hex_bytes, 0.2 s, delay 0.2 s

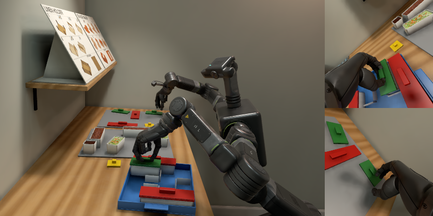R 16 452 1740, 0 100 0, -38 0 92, 36, tips 14 21 125, 24 72 126, 6 73 126, -10 40 66, -22 39 60. L -28 432 935, -4 100 0, 100 4 1, 23, tips 16 -27 124, 24 -68 126, 6 -61 125, -10 -43 56, -22 -41 51. Base. Camera 1365, 2 25 97, 100 -7 0

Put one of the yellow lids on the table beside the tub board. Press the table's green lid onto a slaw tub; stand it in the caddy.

800800800800800800A038008008008008008008008008008008008008008008008037F6839800800800EB4800800800800800800800800800800800800800800800800800800
